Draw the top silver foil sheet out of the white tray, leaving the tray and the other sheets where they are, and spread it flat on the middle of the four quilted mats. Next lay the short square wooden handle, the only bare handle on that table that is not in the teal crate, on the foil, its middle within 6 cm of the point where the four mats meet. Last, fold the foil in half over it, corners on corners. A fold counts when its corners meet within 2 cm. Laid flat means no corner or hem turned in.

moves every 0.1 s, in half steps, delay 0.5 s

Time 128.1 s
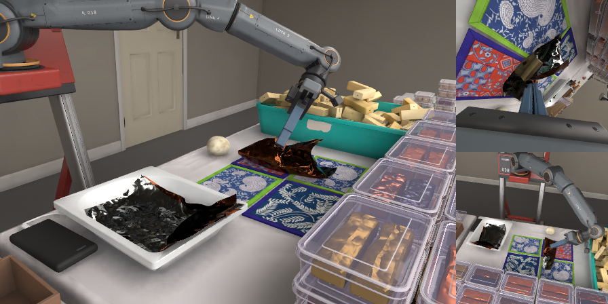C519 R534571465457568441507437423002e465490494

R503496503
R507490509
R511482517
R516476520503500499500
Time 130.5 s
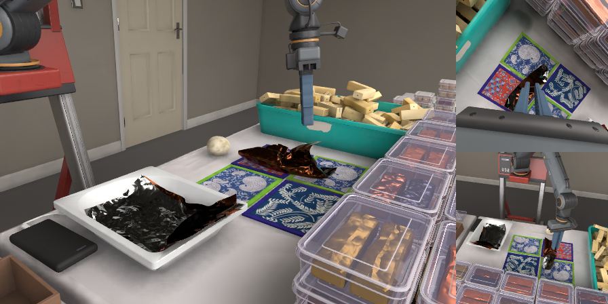C519 R550553458516598490493491401014e444439474

hold
hold
R497502503500508500500
R494506506500516500503
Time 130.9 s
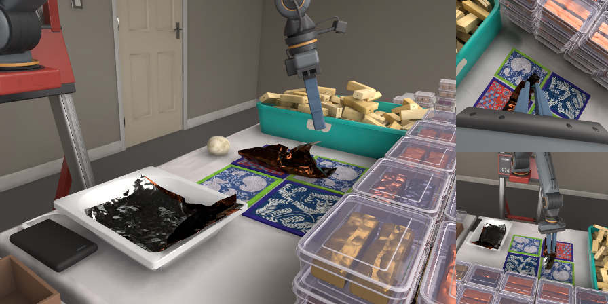C519 R555553449533594495486500401014e440436468

R490510509500524500500
R486514510500530500505
R485514512498534499500
R485516514498534499500
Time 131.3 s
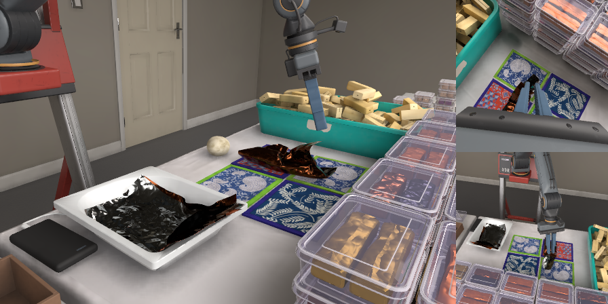C519 R555553449534594495485500401014e440435468

R487516512500532500500
R486516510500530500500
R491518507499526502500
R495518502499520502503
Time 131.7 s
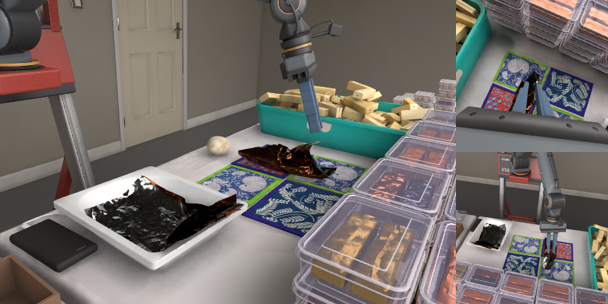C519 R553555451532594488465500406019e439435470

R501522498500510500500
R505524498
R509524493500502500500
R511520491
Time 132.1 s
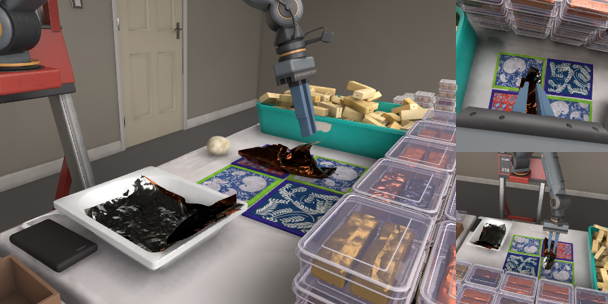C519 R550559454529594481444500417019e440435474

R512518489
R511518487500498500497
R511516487
R510518489
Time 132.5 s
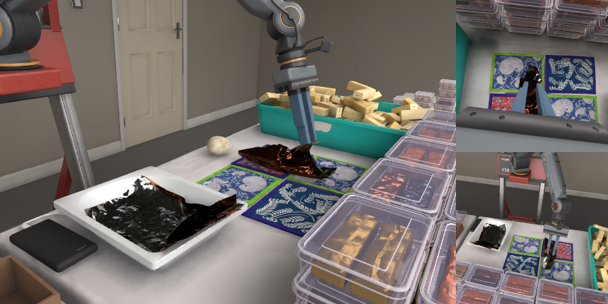C519 R551564454527594479438500421022e443438475

R512520489
R512518489500500500509
R507516492
R506510496
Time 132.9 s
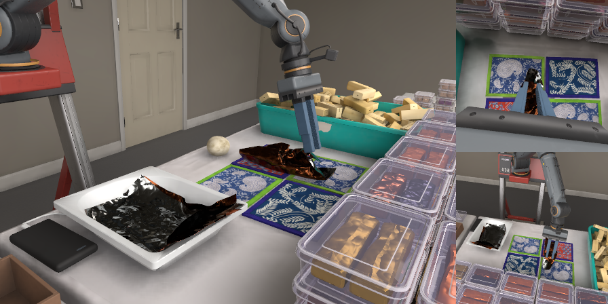C519 R553568451527594479438500421022e446442474

hold
hold
hold
hold
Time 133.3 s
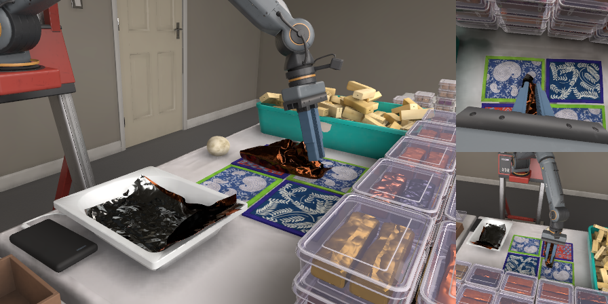C519 R556572449526594479438500421019e449446472

hold
R497492501
R494482504
R491470507
R490460509501502498500
R487450512
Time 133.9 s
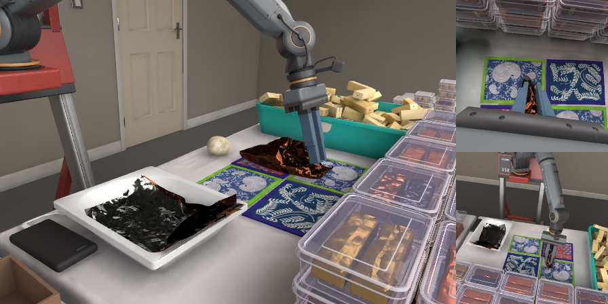C519 R556573448527594479438500421021e449447472

R486444516500500500528
R481436523
R475434529499500502540
R476442532500500500540
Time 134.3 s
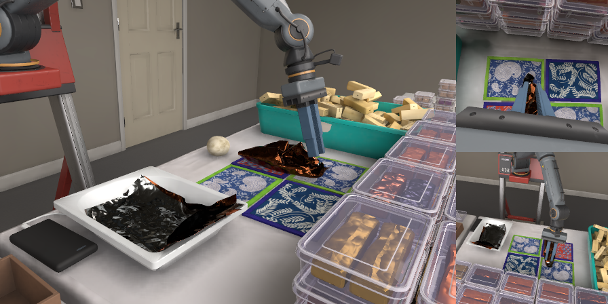C519 R555568450527594479438500421021e448445472

R482458528500500500535
R491476514
R497494503
hold
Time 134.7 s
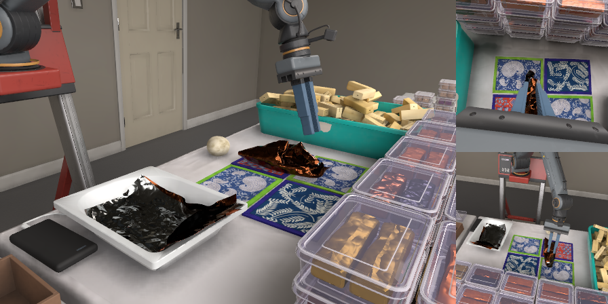C519 R551555454528594479438501422024e441436475

R500500500
hold
hold
R494506511497498508497
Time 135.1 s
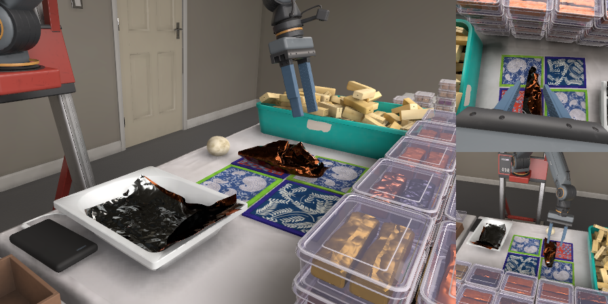C519 R548547459528594478438500422061e435430477

R488512521493496514490
R484518533486494521500
R481520538480494527483
R480526540477494528500
R480524533477496528488
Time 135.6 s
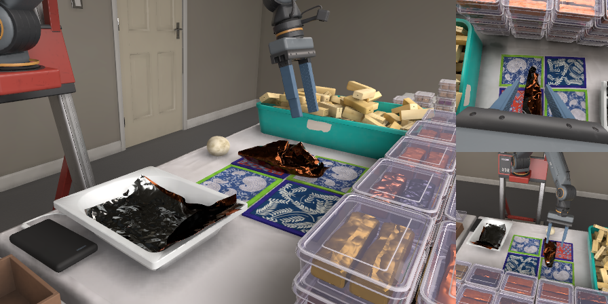C519 R548547458528594479438500422070e435430477

R483522526476498528500
R484524522474500527493
R485524518472502524500
R487522512473502522493
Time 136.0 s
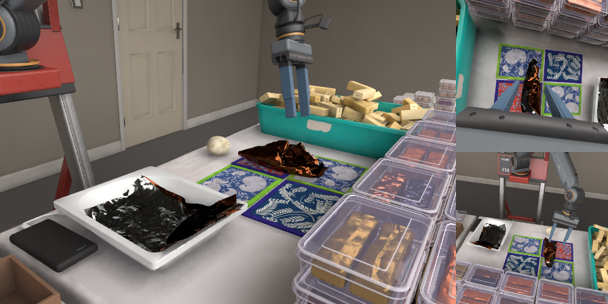C519 R544551465514594470442483420058e440435483

R489522509472504520500
R492522506471506517496
R495518502476506515500
R496512499482506511500
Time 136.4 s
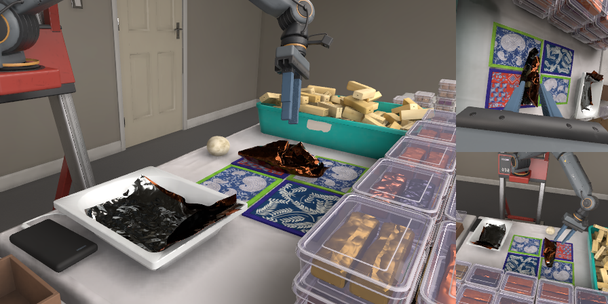C519 R540556471495588453450457425039e449448492

hold
hold
R498498499
R500502500
